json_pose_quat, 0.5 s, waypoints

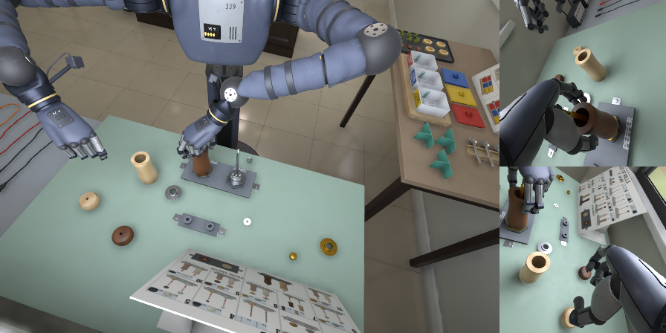R 471 -302 192, 0 0 -100, 65 76 0, 29, tips 16 16 107, 16 78 107, 6 43 74, -10 40 66, -21 39 59. L 404 -54 127, 0 1 -100, -42 91 1, 58, tips 15 -10 124, 24 -83 125, 7 -83 125, -10 -40 66, -22 -39 59. Base. Camera 847 41 711, -55 8 -83, 1 100 9
{"right": {"position": [0.471, -0.302, 0.192], "rotation": [0.002, -0.344, -0.939, 0.000], "gripper": 0.029, "thumb": [0.016, 0.016, 0.107], "index": [0.016, 0.078, 0.107], "middle": [0.006, 0.043, 0.074], "ring": [-0.010, 0.040, 0.066], "little": [-0.021, 0.039, 0.059]}, "left": {"position": [0.404, -0.054, 0.127], "rotation": [0.000, -0.216, 0.976, 0.004], "gripper": 0.058, "thumb": [0.015, -0.010, 0.124], "index": [0.024, -0.083, 0.125], "middle": [0.007, -0.083, 0.125], "ring": [-0.010, -0.040, 0.066], "little": [-0.022, -0.039, 0.059]}, "base": [0.000, 0.000, 0.000]}

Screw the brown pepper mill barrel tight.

{"right": {"thumb": [0.015, 0.016, 0.107]}, "left": {"position": [0.404, -0.055, 0.127], "rotation": [-0.002, -0.660, 0.752, 0.001], "index": [0.024, -0.084, 0.125], "ring": [-0.010, -0.040, 0.065], "little": [-0.021, -0.039, 0.059]}}
